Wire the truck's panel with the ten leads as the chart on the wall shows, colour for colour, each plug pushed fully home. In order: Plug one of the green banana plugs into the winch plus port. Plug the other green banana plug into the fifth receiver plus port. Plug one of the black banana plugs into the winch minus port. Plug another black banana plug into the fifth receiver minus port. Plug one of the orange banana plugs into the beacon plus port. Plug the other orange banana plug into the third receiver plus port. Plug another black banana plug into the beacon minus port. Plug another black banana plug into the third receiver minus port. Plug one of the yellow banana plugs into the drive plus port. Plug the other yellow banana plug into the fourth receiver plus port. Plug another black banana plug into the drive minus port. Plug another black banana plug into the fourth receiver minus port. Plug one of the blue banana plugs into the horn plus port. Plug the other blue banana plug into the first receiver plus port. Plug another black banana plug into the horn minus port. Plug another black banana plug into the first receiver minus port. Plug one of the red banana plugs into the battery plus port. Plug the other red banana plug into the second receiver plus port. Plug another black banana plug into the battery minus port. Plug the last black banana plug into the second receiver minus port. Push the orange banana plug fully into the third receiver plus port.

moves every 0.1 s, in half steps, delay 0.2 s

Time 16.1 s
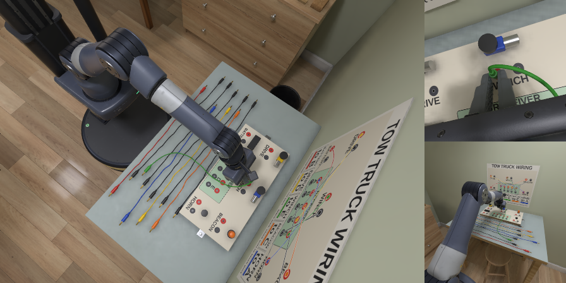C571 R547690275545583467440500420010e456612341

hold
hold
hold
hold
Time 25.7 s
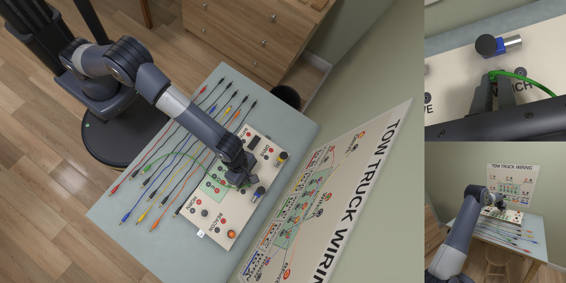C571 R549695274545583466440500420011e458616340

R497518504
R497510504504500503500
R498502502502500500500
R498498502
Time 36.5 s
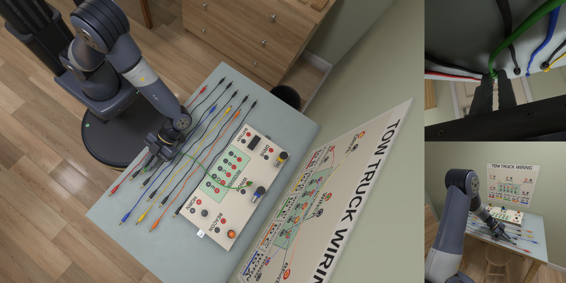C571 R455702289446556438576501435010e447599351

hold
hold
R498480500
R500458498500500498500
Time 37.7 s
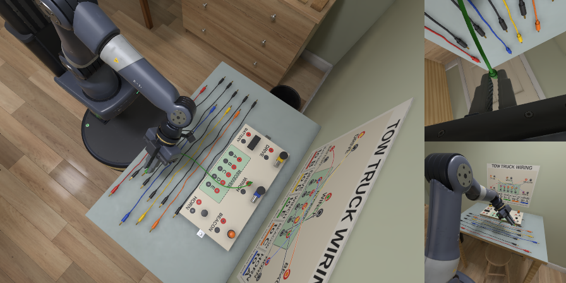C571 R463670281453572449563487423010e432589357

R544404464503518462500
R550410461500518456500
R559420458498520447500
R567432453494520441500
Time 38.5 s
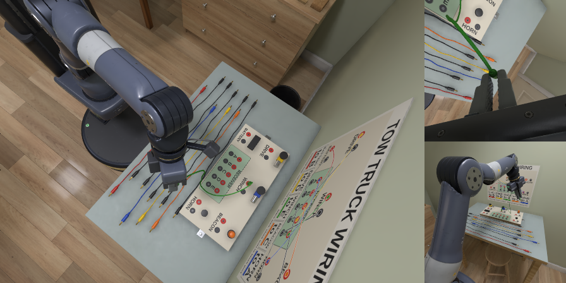C571 R488634263501591458519459411010e430591350

R589468446498512431500
R589468446500510433500
R589468446503510438500
R584476451506508442500
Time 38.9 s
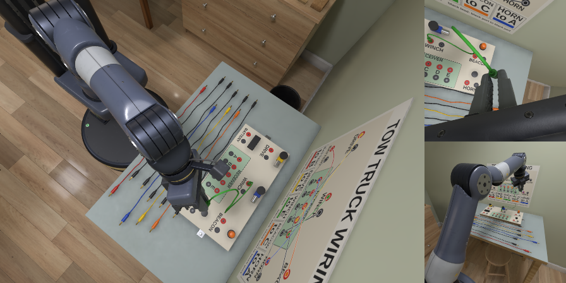C571 R507627252539580455488456411010e431594343

R564502475512506447500
R538528503513506451500
R499554534511506465500
R465574558507504483500
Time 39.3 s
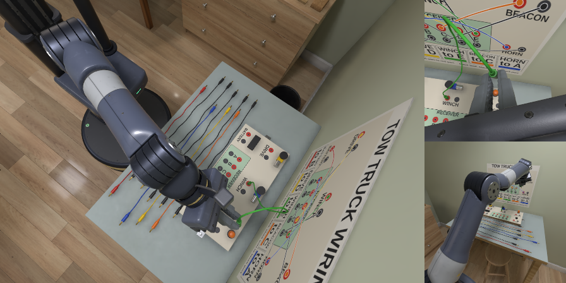C571 R523625244566561457468472410010e434600336

R447582571510502497500
R445584573517502507500
R447584571519502511500
R449586571520502513500
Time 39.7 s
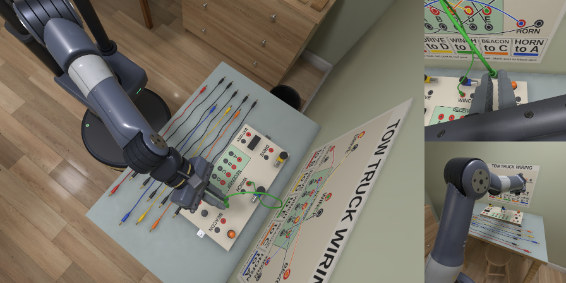C571 R517640256572557459462482409010e426591345

R456590566520502515500
R465598558520500517500
R482608540518500517500
R497614524518500519500
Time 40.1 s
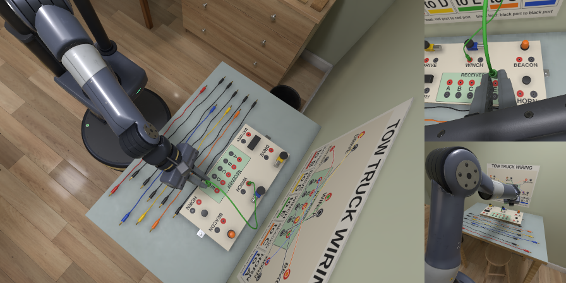C571 R507660271565568467462492408010e421587352

R512614512517500521500
R524598499515500520500
R539564481510500514500
R549526467
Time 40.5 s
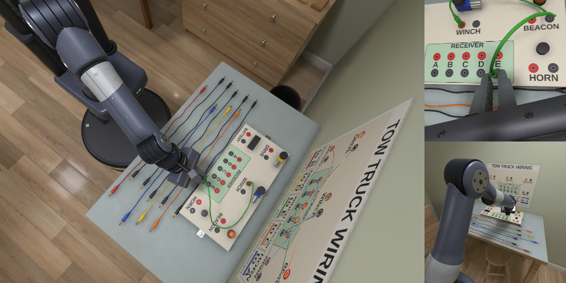C571 R507684275554581477463499407010e428592346

R543508468
R530502476
R514498488
hold
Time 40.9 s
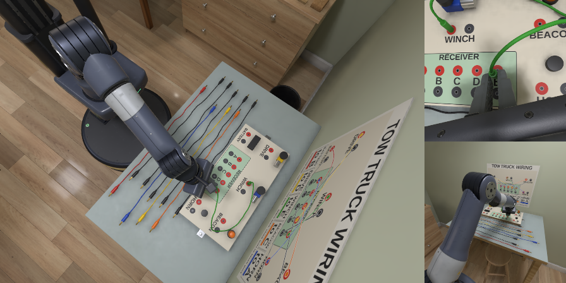C571 R517691269551584480463500407010e438601338

hold
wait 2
R500496502
hold
R498500502
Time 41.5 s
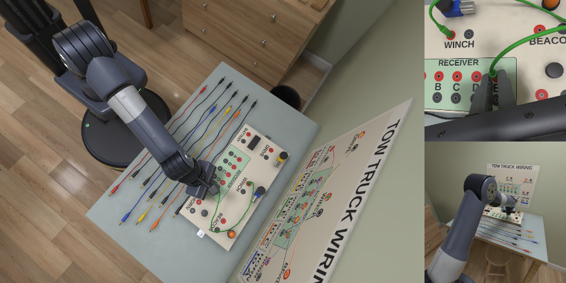C571 R518691268551583480463500407010e439602336

R498504502
R498506502
R498506502
R498506502
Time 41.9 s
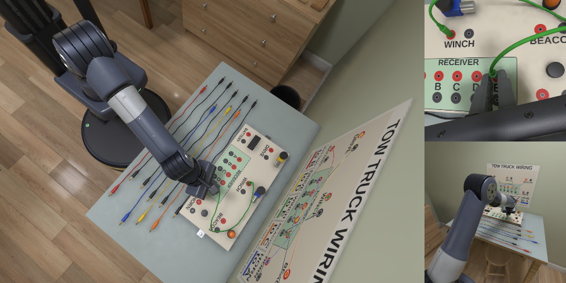C571 R518692268551583480463500407010e439602336

R498506500
R498510502
R498514502
R498518502502500502500
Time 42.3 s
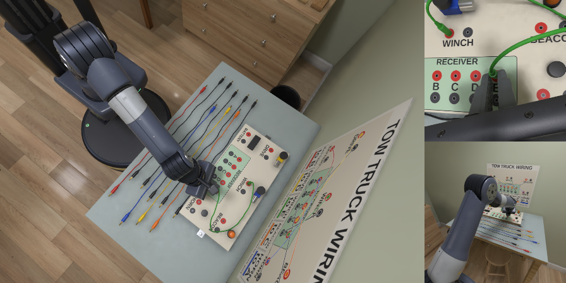C571 R518693268551583479463500407010e439603336

R498518502501500504500
R498520502501500504500
R498524502501500504500
R498526502
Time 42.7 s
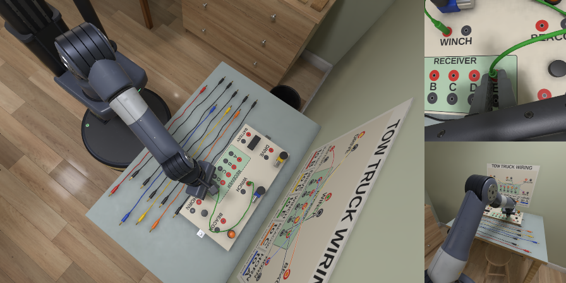C571 R518694268551583479463500407010e440603336

R498528502503500507500
hold
R498518502
R498510502502500502500
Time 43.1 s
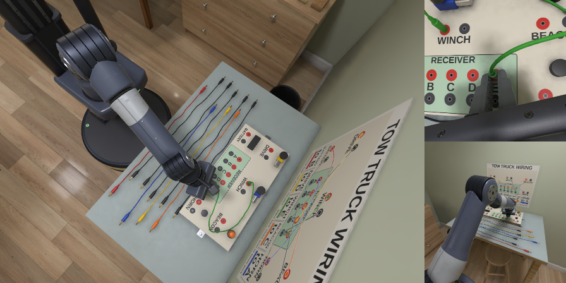C571 R518696268550584479462499407011e440604335

R498502502
R498498502502500500500
R498494502
hold
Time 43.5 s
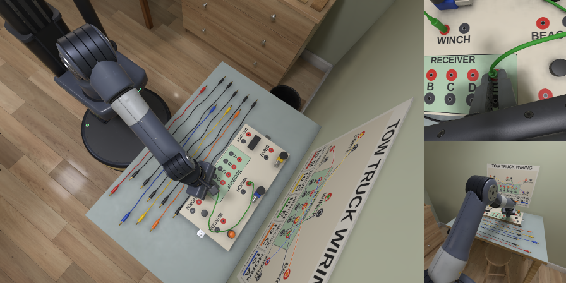C571 R518696268550584479462500407010e440604335

hold
R500496500
R500496500500500500511
hold
hold
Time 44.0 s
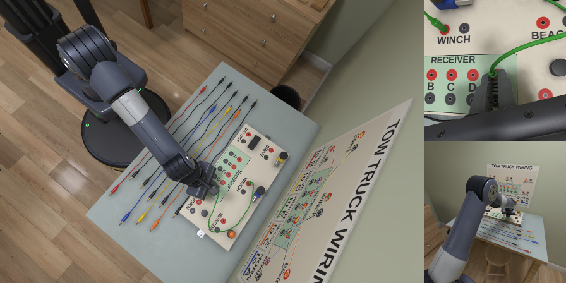C571 R518696268550584480462500407010e440604335

R498500502
R496498501
R491482505
R483466508502502500500
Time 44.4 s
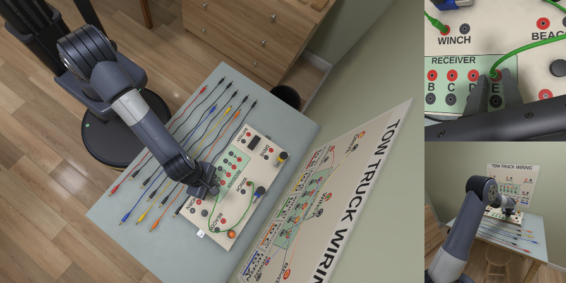C571 R518696268550584480462500407021e440604335

R474448510512510504500
R468434514523520507500
R463422515535530509500
R463420519541534510500
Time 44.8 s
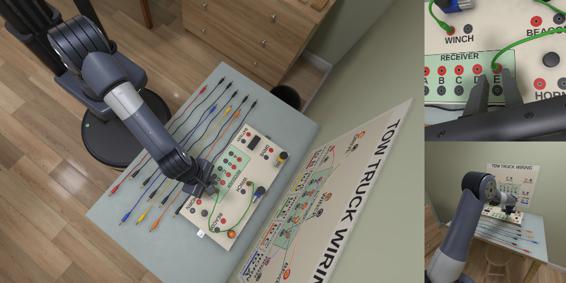C571 R514687270547586483457505410021e437600338

R469424534543536512500
R482438556543536512507
R499456579543534512500
R512472597541532510500
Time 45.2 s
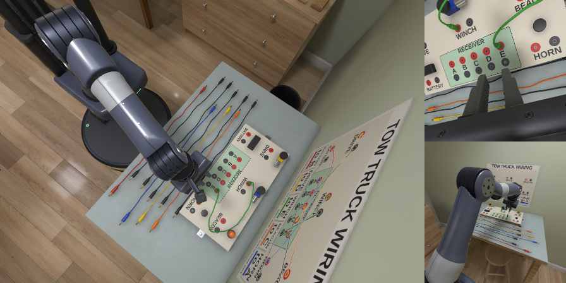C571 R507671276538593498435525428022e433597340

R523486604535528509500
R527494607531526509500
R529500607531524509500
R529500607531524509500
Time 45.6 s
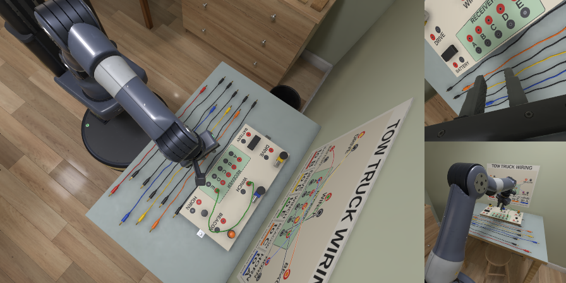C571 R511666296533593516419536454028e433594346

R529498605529524508500
R527498607529524506500
R527498607529524506500
R529498607531524509500
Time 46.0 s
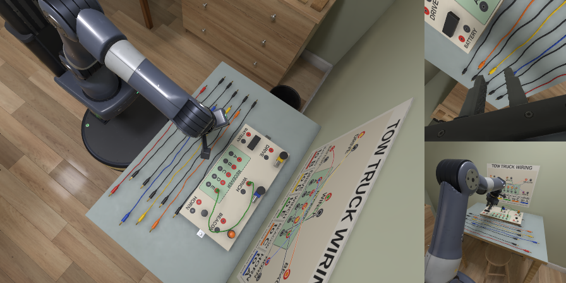C571 R518666320531590530410538478028e435592352

R529498605531524509500
R529498607529524506500
R527498605529524506500
R529498607531524507500
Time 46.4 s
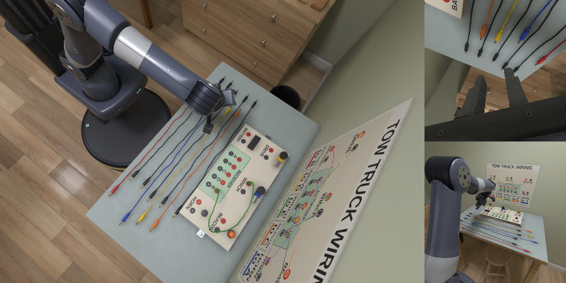C571 R524666343533584544406535504028e436591358

R529502605531526507500
R528510601531528509500
R523528590535530509500
R518550571539532510500
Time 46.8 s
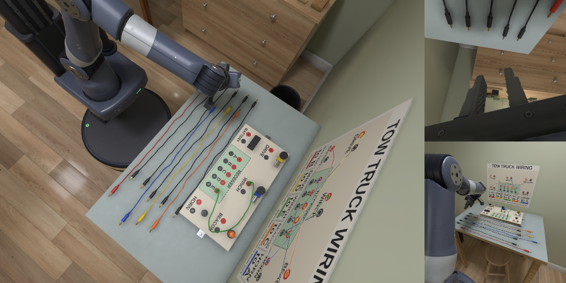C571 R531667366538574555408526529028e437589365

R510574542539532510500
R504588515535530509500
R500582500523520505500
R498570498514512502500
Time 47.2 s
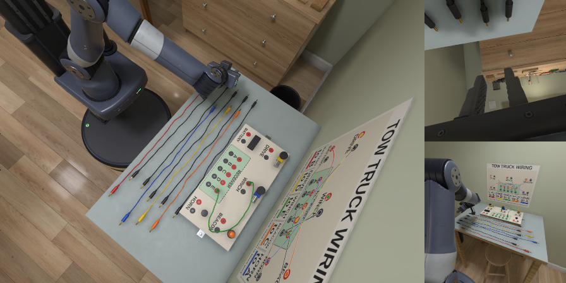C571 R535679380547561564416507554028e443592366

R496550497
R496536499
R498518500500500500500
hold
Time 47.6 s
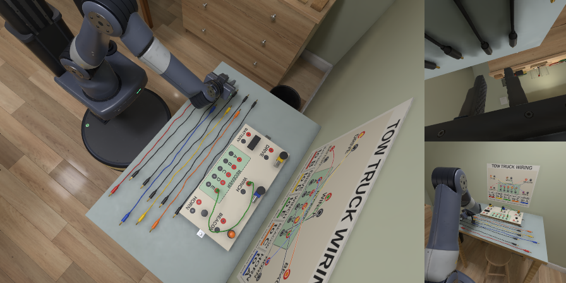C571 R535693380551556566421500561028e451598362

hold
hold
R498508498500500500485
R500520498498500500500
R500526498
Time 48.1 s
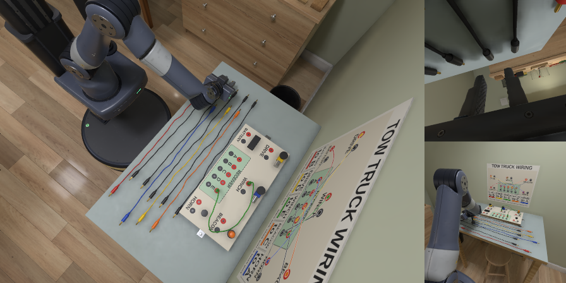C571 R535695380551556566421500561028e452599362

R500524500
R498520500
R498516500
R498508500
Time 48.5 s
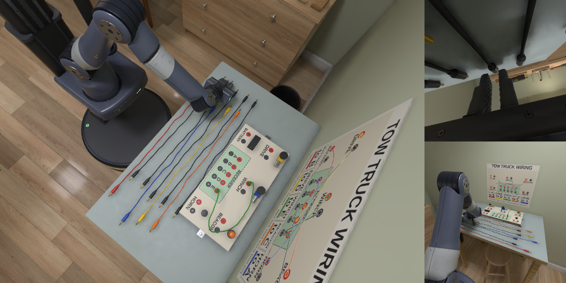C571 R535701379551556565421500561013e455602361

R498502500
hold
R498500500500500500487
hold
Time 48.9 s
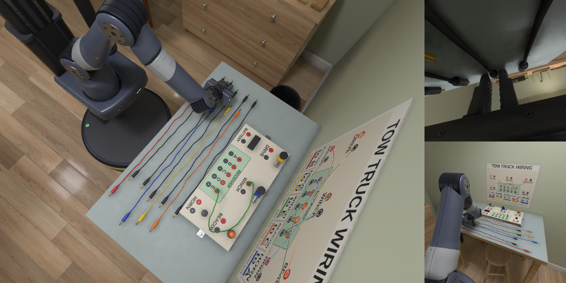C571 R535702379551556565421500561013e456603360

hold
hold
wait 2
R498480500
R496462497498498500500
